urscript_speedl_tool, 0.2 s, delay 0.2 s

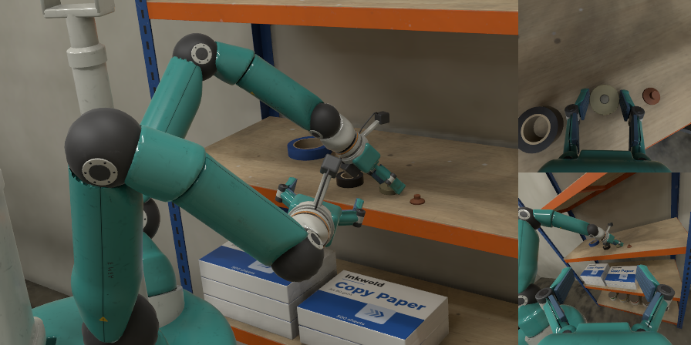R 50 500 1176, 23 7 97, 91 33 -24, 96. L 213 685 1644, 59 76 27, 42 0 -91, 50. Camera 1653, -4 36 93, 99 11 0

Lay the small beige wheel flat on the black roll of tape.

speedl(in_tool([0.000, 0.000, 0.000, 0.00, 0.00, 0.00]), a=5) # right
rq_move(0) # right
speedl(in_tool([0.068, -0.032, -0.106, 0.04, 0.00, -0.05]), a=5) # left
rq_move(148) # left
